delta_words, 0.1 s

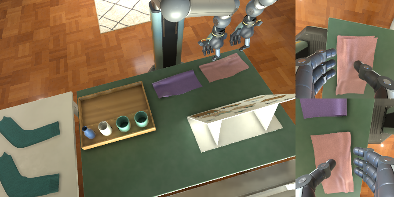R 276 829 731, -2 100 -1, -35 0 94, 34, tips 0 -27 145, 23 25 146, 0 25 147, -23 25 147. L 436 827 787, 0 100 -1, 34 -1 -94, 34, tips 0 27 145, 23 -25 146, 0 -25 146, -23 -25 146. Base. Camera 933, -8 87 49, 100 9 0

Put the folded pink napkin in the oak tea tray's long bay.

R left 1 down 9 ccw 1 open 1t500500500i500500500m500500500r500500500 L left 1 down 9 away 2t500501500i500500500m500500500r500500500 B500500500
